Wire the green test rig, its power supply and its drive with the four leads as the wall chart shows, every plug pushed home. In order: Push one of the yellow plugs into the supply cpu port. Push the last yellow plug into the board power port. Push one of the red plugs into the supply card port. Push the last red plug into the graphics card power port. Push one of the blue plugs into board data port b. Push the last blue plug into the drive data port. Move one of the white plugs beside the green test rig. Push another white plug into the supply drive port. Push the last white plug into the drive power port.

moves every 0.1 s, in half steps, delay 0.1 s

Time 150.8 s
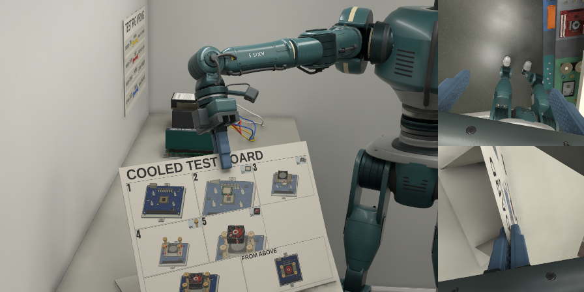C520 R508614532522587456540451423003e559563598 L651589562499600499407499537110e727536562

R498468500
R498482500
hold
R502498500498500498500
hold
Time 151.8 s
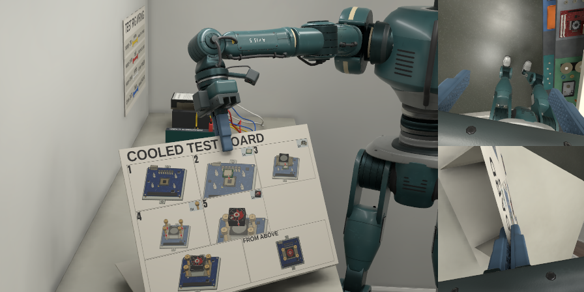C520 R508604534523586455541450424003e561558597 L651589562499600499407499537110e727536562

R512454561498490500500
R513468581500486500500
R514480597500482500500
R513490607500480500500e526472500
R515494609500482500500e519450509
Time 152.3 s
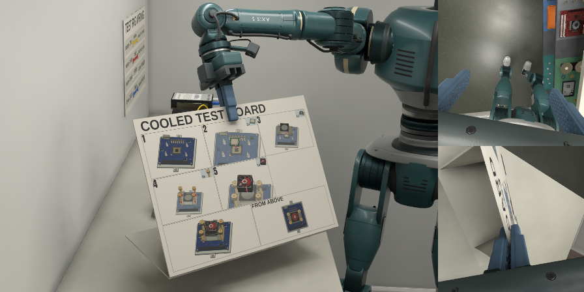C520 R511595554528586458550450430003e569550596 L651589562499600499407499537110e727536562

R517496609502482498500e511436519
R519494607500480498500e502430526
R519496609500480498500e496428534
R519498609500480500500e493426542
R523500608500480498500e494444536
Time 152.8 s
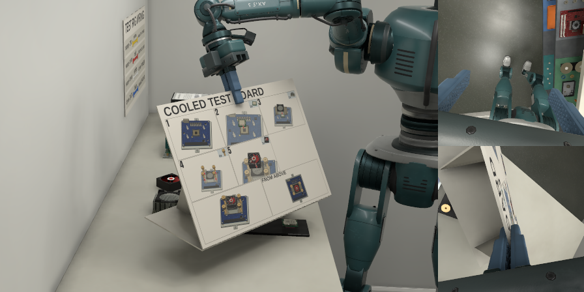C520 R515594583535587464562450439003e570532603 L651589562499600499407499537110e727536562

R527500606500480498500e496462526
R529502606500480498500e499474518
R531502604500482500500e499478516
R533502606500482500500e495480518
R533502604500482498500e491478519
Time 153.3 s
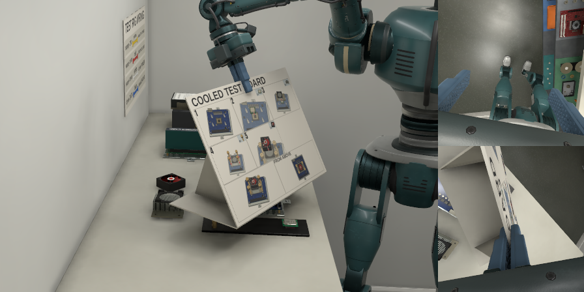C520 R521594610540587471572450451003e569525609 L651589562499600499407499537110e727536562

R533504604500482498500e487480521
R533504604500482498500e482480525
R535504605500482498500e480480529
R533504606500484498500e474480530
R531506606500488498500e470480534
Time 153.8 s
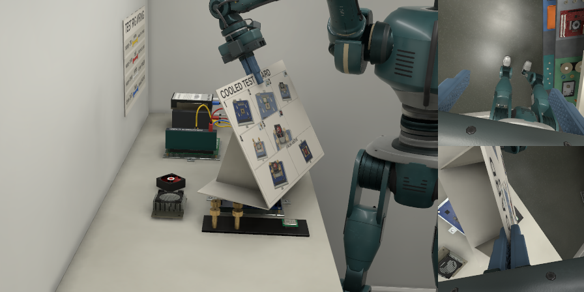C520 R530595638545587478579450464003e565520615 L651589562499600499407499537110e727536562

R531508604500490498500
R531508604500492498500
R531508604500492498500
R531508604500494498500
R529508604500496498500
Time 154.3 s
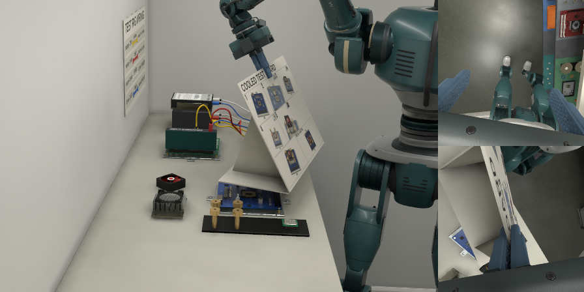C520 R538598665547586481581450471003e555515627 L651589562499600499407499537110e727536562

R529508606500496498500
R529510606502494498500
R529512604502494498500
R528512600
R524514594500496500500
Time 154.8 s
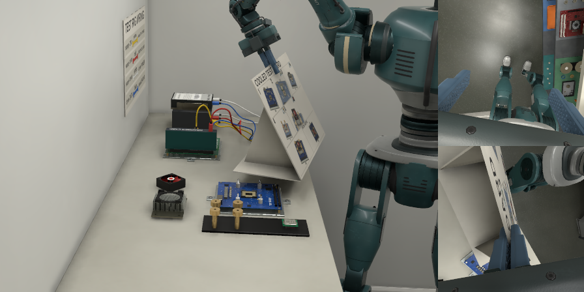C520 R545601692548586483582449474003e543513645 L651589562499600500407499537110e727536562

R520518588e452522559
R517520581502498498500
R515522577
R515524575500498498500
R515524573
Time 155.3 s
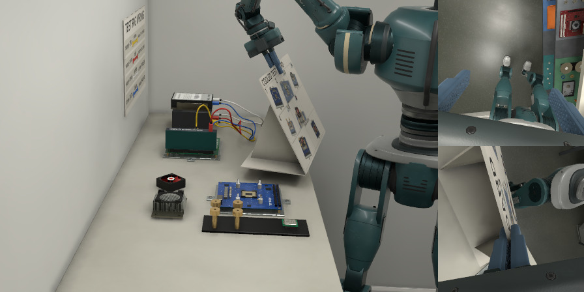C520 R550606714548586484583450475003e533519662 L651589562499600499407499537110e727536562

R513524571
R512522565502498498500
R509520553
R507514539
R504508524
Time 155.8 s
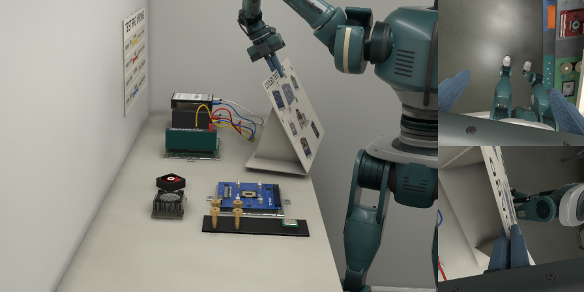C520 R552613731548586485583450476003e528525676 L651589562499600499407499537110e727536562

R503502510
hold
hold
hold
hold
R500502500
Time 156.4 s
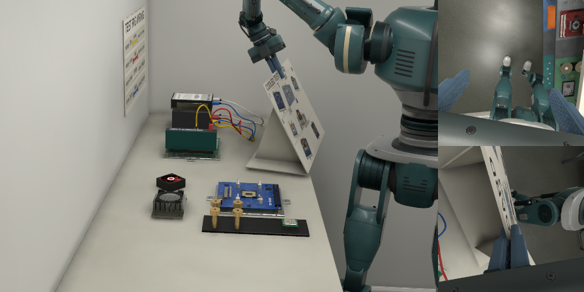C520 R553614733548586485583450476003e528525678 L651589562499600499407499537110e727536562

R500506500
R500508500
R500506500
R500506500
R500506500e494508498
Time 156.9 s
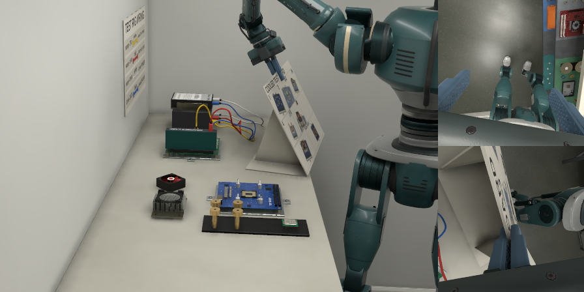C520 R553616733548586485583450476003e528526679 L651589562499600499407499537110e727536562

R500506500
R500498500500500498500
hold
hold
hold
hold
